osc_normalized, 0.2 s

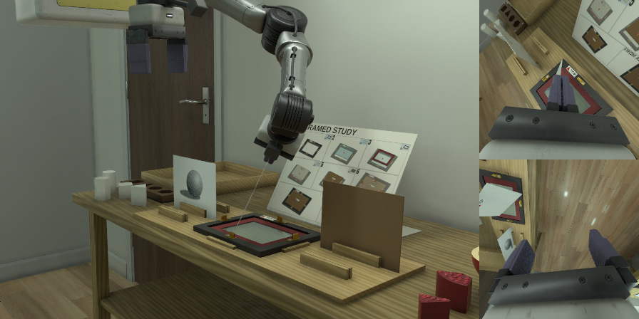R 506 -73 1150, 1 3 -100, 39 -92 -2, 94. L 428 260 952, -72 33 -61, 65 64 -42, 1. Base. Camera 1354 -549 1140, -78 60 -16, 61 79 0

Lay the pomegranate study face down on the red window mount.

[0.000, 0.000, 0.000, 0.000, 0.000, 0.000, -1.00, -0.116, 0.015, -0.057, -0.147, 0.082, 0.432, 1.00, 0.000, 0.000, 0.000]
